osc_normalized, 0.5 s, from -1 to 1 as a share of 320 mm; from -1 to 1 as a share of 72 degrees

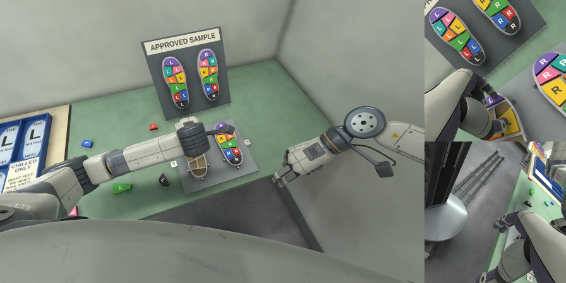R 364 -188 106, 0 1 -100, -49 87 1, 86, tips 15 -4 124, 24 98 126, 6 98 126, -10 40 66, -22 39 60. L 482 141 55, 11 5 -99, -90 -42 -12, 23, tips 15 -21 124, 15 -74 125, 7 -43 74, -9 -40 66, -21 -39 59. Base. Head 10 57. Camera 117 12 624, 53 9 -84, 17 -99 0

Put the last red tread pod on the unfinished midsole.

[0.000, 0.000, 0.000, 0.000, 0.000, 0.000, -0.80, 0.000, 0.000, 0.000, 0.000, 0.000, 0.000, 0.000, 0.000, 0.000, 0.000, 0.000, 0.000, 0.000, 0.000, 0.000, 0.061, 0.217, 0.054, -0.006, 0.045, -0.421, 0.51, -0.003, -0.003, 0.000, 0.000, 0.001, 0.000, 0.000, 0.000, 0.000, 0.000, 0.000, 0.000, 0.000, 0.000, 0.000, 0.000, 0.000, 0.000, 0.000, 0.000]
